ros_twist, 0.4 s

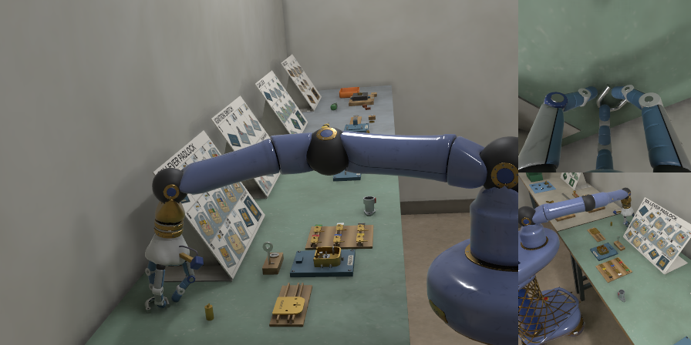R 700 -268 18, 18 -8 -98, 98 11 17, 26, tips 0 -21 146, 18 10 147, -19 11 147. Base. Camera 707 1006 617, -18 -95 -27, -97 21 -10

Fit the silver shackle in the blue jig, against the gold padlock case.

twist: {linear: {x: 0.001, y: 0.000, z: -0.009}, angular: {x: 0.00, y: 0.00, z: 0.00}}
gripper: {position: 0.019}
thumb: {thumb_x: 0.000, thumb_y: 0.011, thumb_z: 0.001}
index: {index_x: -0.010, index_y: -0.007, index_z: 0.000}
middle: {middle_x: 0.011, middle_y: -0.007, middle_z: 0.000}
cmd_vel: {linear: {x: 0.000, y: 0.000}, angular: {z: 0.000}}
